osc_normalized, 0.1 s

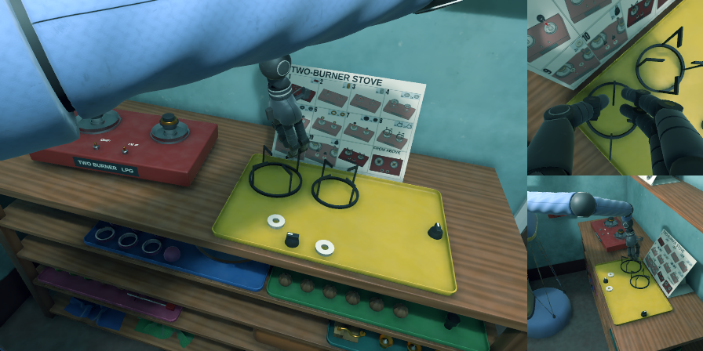R 859 -375 118, 21 -18 -96, -66 -75 0, 18, tips 0 -22 176, 15 19 178, -15 19 178. Base. Camera 14 -562 677, 75 24 -61, 33 -94 5

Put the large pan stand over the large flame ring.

[0.001, -0.004, -0.011, 0.000, 0.000, 0.000, 0.74, 0.000, 0.000, 0.000, 0.000, 0.000, 0.000, 0.000, 0.000, 0.000, 0.000, 0.000, 0.000]
